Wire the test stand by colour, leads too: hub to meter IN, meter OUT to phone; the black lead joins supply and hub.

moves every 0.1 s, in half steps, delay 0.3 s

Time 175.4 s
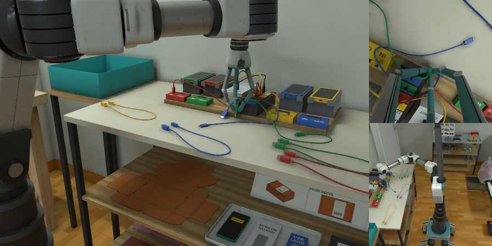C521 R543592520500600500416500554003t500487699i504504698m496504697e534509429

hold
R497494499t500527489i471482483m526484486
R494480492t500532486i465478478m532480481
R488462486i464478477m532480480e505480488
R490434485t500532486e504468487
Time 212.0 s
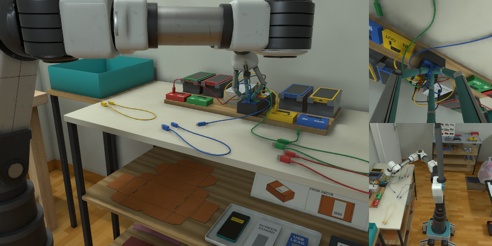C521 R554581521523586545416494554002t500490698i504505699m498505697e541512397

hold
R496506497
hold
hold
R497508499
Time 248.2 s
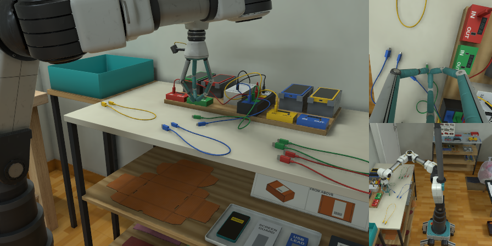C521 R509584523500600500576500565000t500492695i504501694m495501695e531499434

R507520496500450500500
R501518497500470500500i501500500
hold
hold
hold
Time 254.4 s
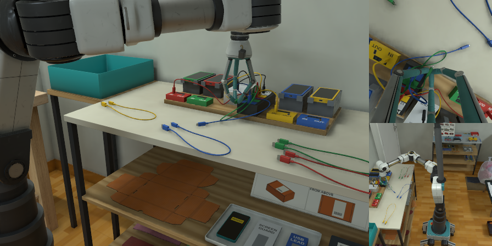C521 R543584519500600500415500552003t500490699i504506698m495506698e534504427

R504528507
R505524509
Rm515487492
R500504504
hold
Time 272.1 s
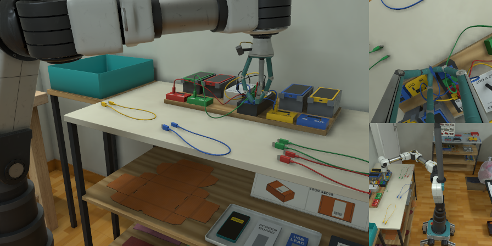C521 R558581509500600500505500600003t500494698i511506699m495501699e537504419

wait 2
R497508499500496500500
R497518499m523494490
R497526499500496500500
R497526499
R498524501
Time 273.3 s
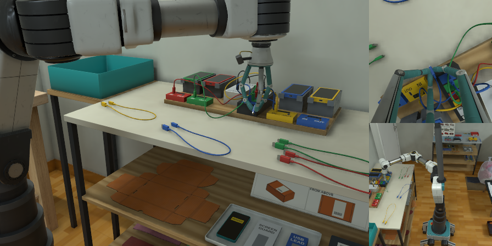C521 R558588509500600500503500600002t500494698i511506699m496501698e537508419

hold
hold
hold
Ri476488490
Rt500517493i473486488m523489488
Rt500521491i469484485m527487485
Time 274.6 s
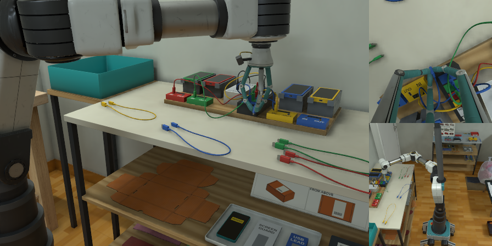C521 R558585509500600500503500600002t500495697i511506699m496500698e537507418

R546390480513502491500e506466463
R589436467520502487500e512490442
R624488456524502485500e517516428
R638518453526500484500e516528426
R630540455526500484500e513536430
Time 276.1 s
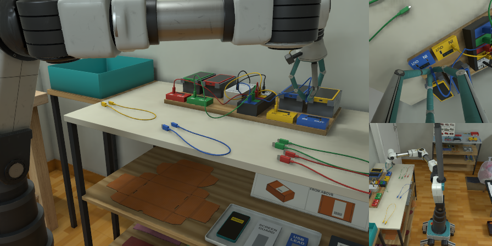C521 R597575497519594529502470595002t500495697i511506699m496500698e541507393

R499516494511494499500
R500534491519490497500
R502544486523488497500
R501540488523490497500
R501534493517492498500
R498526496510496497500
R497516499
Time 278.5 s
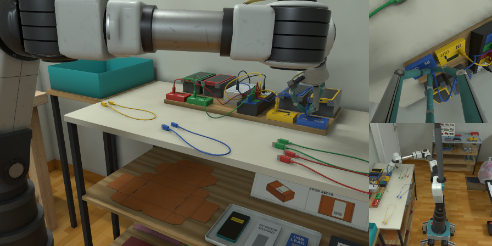C521 R597585496520586548492453588002t500495697i511506699m496500698e540514379

hold
hold
R496502500
hold
hold
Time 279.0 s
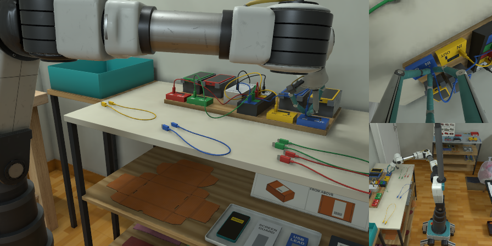C521 R597586496522583551492450586002t500495697i510506699m496501698e539514377

R496504500500498500500t500521491i468481484m529485484
R496508500i468481483
R495510498500496500500
R495512498
R495514498498496501500
R496514500
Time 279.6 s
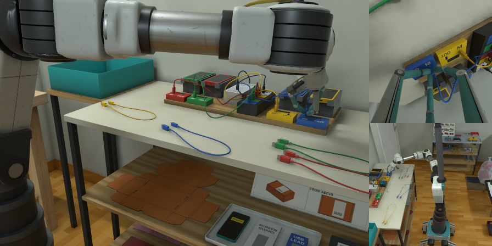C521 R597586496521583551491449586001t500495697i510506699m496501698e539515377

R494514501i468480483
hold
hold
R496512500498490501500
R496512500498484501500
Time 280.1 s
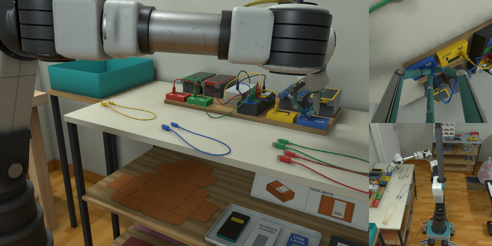C521 R597587496521583552489449586001t500496697i510507699m496501698e539515377

R497512499498480501500e503496514
R496512500498484501500
R494506501498496501500
R491506500498508501500i469479483
R491506500498516501500
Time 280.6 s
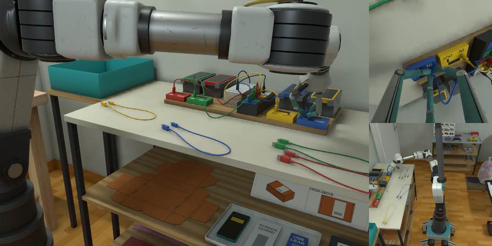C521 R597588496516583553481450584001t500496697i510508699m496501698e540514378

R491506500498518501500
R489506501498520501500
R489506501498520501500
R489506501498520501500
R491508500500516500500
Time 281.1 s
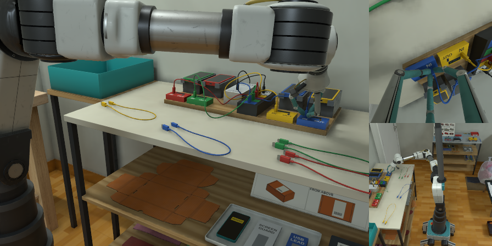C521 R597588496521583551489450586001t500496697i510507699m496501698e540514377

R493508499500504500500
R496508500499490503500
R496508500499484503500
R496508500498482501500
hold
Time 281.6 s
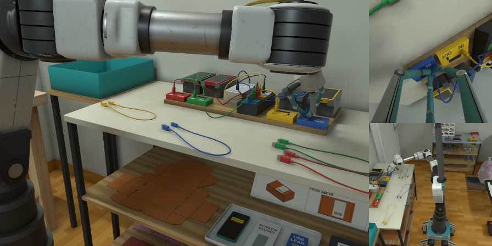C521 R597588496524583550495450586001t500496697i510507699m496502698e539515377

hold
hold
hold
R494510501
hold
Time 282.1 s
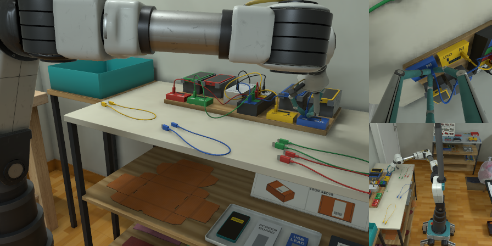C521 R597588496520583552489450586001t500496696i510507699m496501698e539514377

R494512501
R494510501
R494506501
R496500500
hold
Rt500515494i476484489m523488489
R495498498t500505498i491494497m508496497
R495496498t500499500i500501500m499500500
Rt500499500i501501500m499501500
R496496500t500501500i499499500m501500500
R496488500t500501500i500499500m501500500
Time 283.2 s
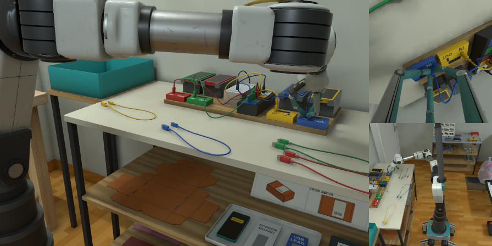C521 R597588495520583551489450586003t500495697i511508700m495501699e539514377

R496476500t500497499i503501499m498502499
R496458500t500487501i509504499m489508500
R494442497t500492501i502500499m493506500
R492426493t500492502i504501500m492506501
R492418489t500491501i506503500m492505500
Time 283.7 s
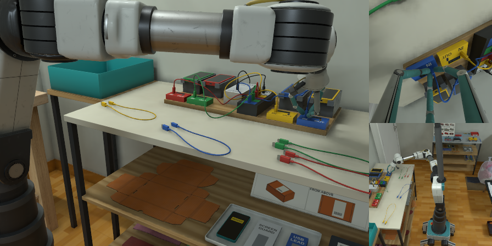C521 R597587495520584551489450586008t500492697i513509700m493502699e539514377

R491418487m492504501e498476488
R491428487i504502500
R493452490t500498500m498501500
hold
hold
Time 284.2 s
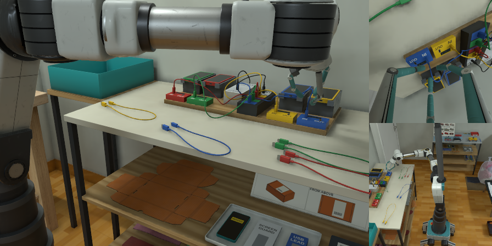C521 R596570494520584551489450586039t500475699i523514699m478512699e539509374

hold
R485498485497516511500t500502500i498499500m502499500
R474502471494532523500t500504500i497498500m504498500
R462504454491552534500i497498500
R455506444489562540500t500504500i497498500m504498500
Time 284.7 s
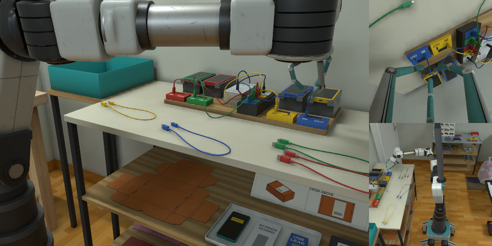C521 R596566493520584551490450586040t500474699i523514699m477513699e539509373

R451508440487570540500t500504500i497498500m503498500
R451512437486574541500i497498500
R451518440484576538500t500505499i493496498m507496498
R451522440483578536500t500500501i499500500m501500500
R452526439483578532500t500505499i494497499m506497499
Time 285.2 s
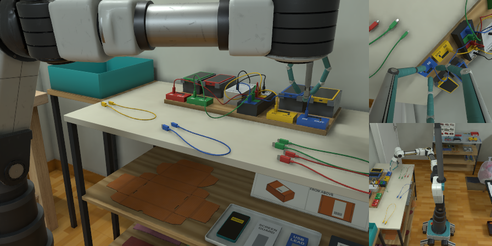C521 R587569481515591538539460583028t500480699i518511699m483510699e538508369

R452528439481578528500t500498501i502501502m497502502e498498492
R453532441479580525500i502501501m497502501e498494492
R452532444478580523500e499498498
R457534448478576518500
R462536454481568515500
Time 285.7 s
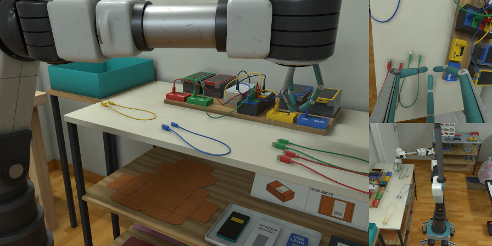C521 R577574468508597521583482553018t500484699i513508698m487507699e537509367

R472540467482554509500
R481538481488540506500
R491526491493524504500
R495512496
hold
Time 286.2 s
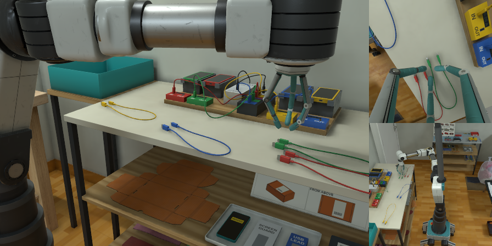C521 R568583457501600504600499503025t500481700i516510699m483510700e537509367

hold
hold
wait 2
R494522510499502498500
R490546516499506498500
R490558516
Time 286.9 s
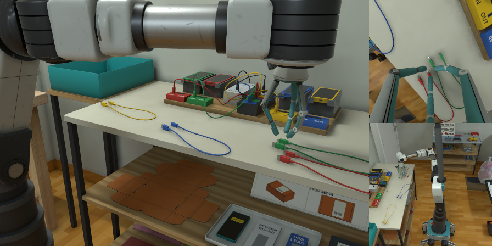C521 R567586455500600500600500492025t500481700i516510699m483510700e537510368

R494552510
R496532505500502500500
hold
hold
hold
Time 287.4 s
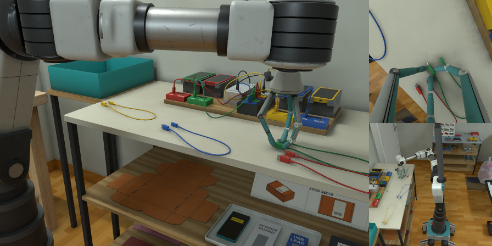C521 R566597458500600500599500489025t500481700i516510699m483510700e538512371

Rt500503500i498499500m502498500
Rt500506500i496497500m504497500
Rm504498500
Rt500506500i496497500m505498500
Rt500506500i496498500m505498500
Rt500506500i499500500m504497500
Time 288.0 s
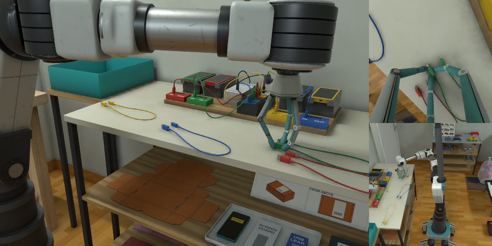C521 R566597458500600500599500489018t500486700i514508699m486508700e538512371

Rt500500499m505497500
Rm505497499
Rm505498500
Rm506498499
Rt500501500i497498499m503499499
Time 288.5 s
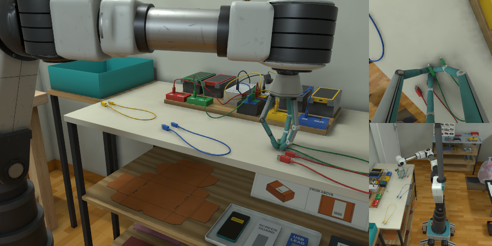C521 R566597458500600500599500489010t500491700i513508700m491504700e538512371

Rt500505499i491495497m507497497
Rt500506498i489494496m509496496
Rt500506498
Ri489495496m509497496
hold
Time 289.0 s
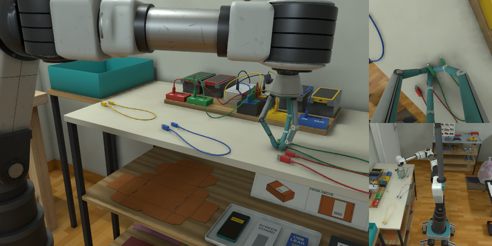C521 R566597458500600500599500489007t500491699i513506700m494502699e538512371

hold
R497464506500488500500t500509497i483491493m514494494
R493430522500474500500t500515494i476487489m522490490
R488406551500450500500i476486489e507472539
R483406579500432500500i476486489
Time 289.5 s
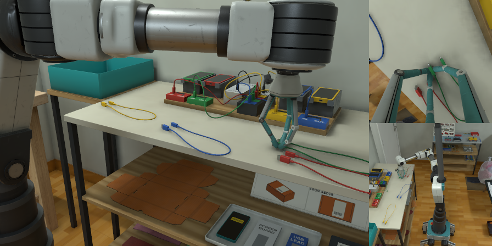C521 R566597458500600499599500489005t500492698i512506700m495501699e538512371

R480414601500420500500m522491490
R479420610500416500500
R477426611500414500500
R477430611500414500500
R478436609500414500500e489472608
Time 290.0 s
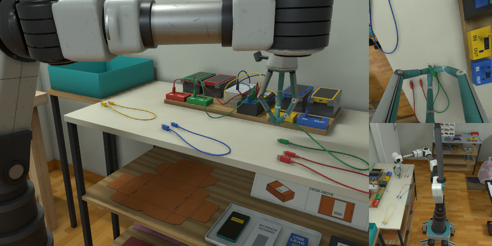C521 R564579473500600500594500533003t500494698i512506699m496501699e540506386

R478444604502414499500m522492490e484474603
R479464601502414499500e479480599
R479494594501416497500
R485542571501426497500
R490580541501438497500
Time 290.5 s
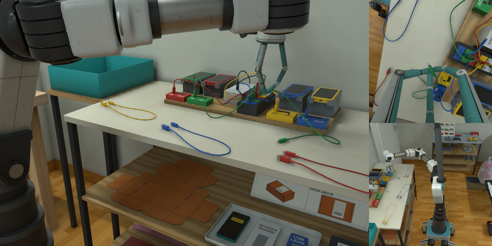C521 R560565497500600500554500584003t500494698i512506699m496501699e539500410

R495588516502456499500i476485489
R497572504502472499500
R497542499500486500500
R496518497500494500500
hold
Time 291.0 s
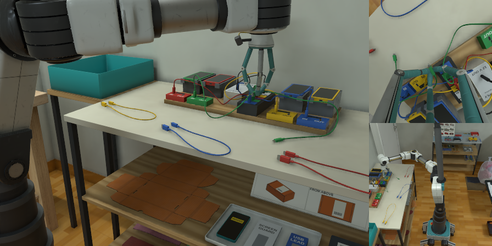C521 R558577509500600500509500600003t500494698i512506699m496501699e537506419

hold
hold
Rm522493490
hold
Ri477485489
Rt500514494
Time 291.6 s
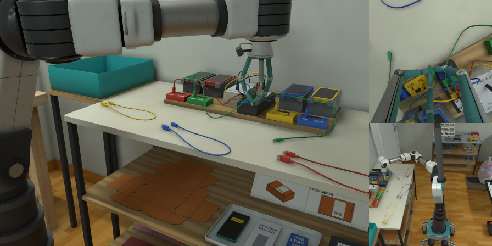C521 R558582509500600500505500600003t500494698i512506699m496501699e537507419

hold
hold
R498510501
R500522500500498500500i476487490m521489490
R499530498
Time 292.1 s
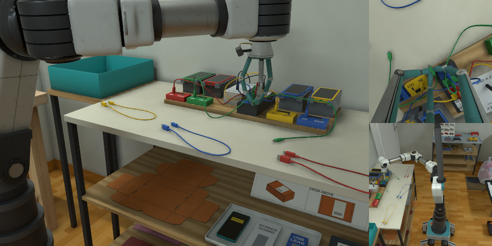C521 R558582509500600500505500600003t500494697i512506699m496501699e537507419

R497528499
R498524501e498508505
R500528504
R505526509
R503522510
